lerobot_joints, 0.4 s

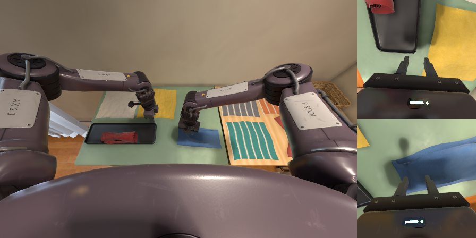R joints 84 16 -121 93 -58 -8 1, 413 -58 836, 0 -1 -100, -26 -97 1, 45. L joints 91 28 -123 87 -57 2 59, 497 158 873, 0 0 -100, 100 0 0, 40. Torso joints 817. Base. Head 0 60. Camera 124 1 1510, 49 0 -87, 0 -100 0
{"right_j1.pos": 83.5, "right_j2.pos": 16.2, "right_j3.pos": -120.6, "right_j4.pos": 92.6, "right_j5.pos": -58.3, "right_j6.pos": -7.9, "right_j7.pos": 0.8, "right_grip.pos": 41, "left_j1.pos": 90.9, "left_j2.pos": 27.8, "left_j3.pos": -123.0, "left_j4.pos": 86.9, "left_j5.pos": -57.2, "left_j6.pos": 2.1, "left_j7.pos": 59.5, "left_grip.pos": 37, "t1.pos": 816.9, "forward.pos": 0.0, "left.pos": 0.0, "turn_left.pos": 0.0, "pan.pos": 0.0, "tilt.pos": 60.2}

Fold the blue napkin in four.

{"right_j1.pos": 82.8, "right_j2.pos": 8.5, "right_j3.pos": -122.6, "right_j4.pos": 87.3, "right_j5.pos": -56.7, "right_j6.pos": -5.8, "right_j7.pos": -4.4, "right_grip.pos": 41, "left_j1.pos": 91.2, "left_j2.pos": 27.9, "left_j3.pos": -122.9, "left_j4.pos": 87.2, "left_j5.pos": -57.5, "left_j6.pos": 2.2, "left_j7.pos": 59.6, "left_grip.pos": 37, "t1.pos": 814.3, "forward.pos": 0.0, "left.pos": 0.0, "turn_left.pos": 0.0, "pan.pos": 0.0, "tilt.pos": 60.1}
